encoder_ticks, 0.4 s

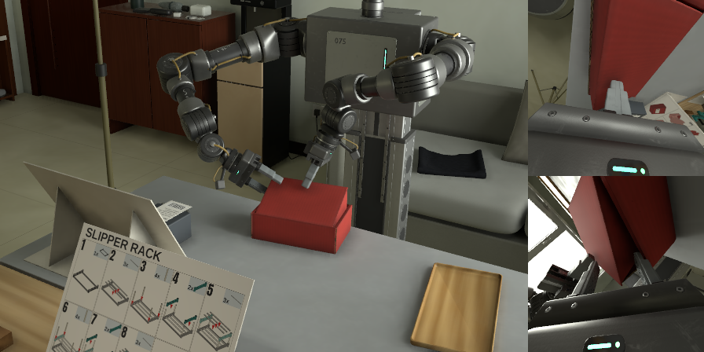R joints 73 47 -102 101 -33 33 -25, 427 -130 879, -28 82 -50, -26 -56 -78, 62. L joints 94 4 -109 120 -60 -26 119, 415 -31 904, 24 -32 -92, 97 16 20, 0. Torso joints 741. Base. Camera 2063 700 1684, -82 -43 -39, -47 88 1
2873,2581,892,3200,1677,2428,1765,62,3122,2093,811,3418,1370,1754,3399,0,741,0,0,2048

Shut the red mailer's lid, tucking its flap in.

2725,2746,968,3202,1931,2496,1773,25,3081,2084,788,3406,1380,1711,3384,0,740,0,0,2048
